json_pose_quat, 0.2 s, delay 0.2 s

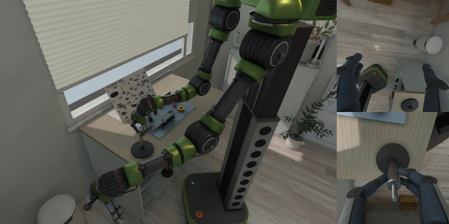R 548 -54 958, -2 0 -100, -86 50 2, 20, tips 0 -19 143, 12 19 145, -12 17 145. L 671 437 1020, 9 3 -100, 79 -61 6, 126, tips 0 75 145, 12 -74 147, -12 -74 147. Base. Camera 465 862 1803, -7 -79 -60, -100 9 1
{"right": {"position": [0.548, -0.054, 0.958], "rotation": [0.010, 0.498, -0.867, -0.003], "gripper": 0.020, "thumb": [0.000, -0.019, 0.143], "index": [0.012, 0.019, 0.145], "middle": [-0.012, 0.017, 0.145]}, "left": {"position": [0.671, 0.437, 1.020], "rotation": [0.007, 0.895, 0.443, 0.049], "gripper": 0.126, "thumb": [0.000, 0.075, 0.145], "index": [0.012, -0.074, 0.147], "middle": [-0.012, -0.074, 0.147]}, "base": [0.000, 0.000, 0.000]}

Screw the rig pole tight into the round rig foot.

{"right": {"position": [0.549, -0.053, 0.958], "rotation": [0.004, 0.769, -0.639, -0.001], "gripper": 0.000, "thumb": [0.000, 0.013, 0.126], "index": [0.012, -0.008, 0.134], "middle": [-0.012, -0.009, 0.133]}, "left": {"rotation": [0.007, 0.895, 0.443, 0.050]}}
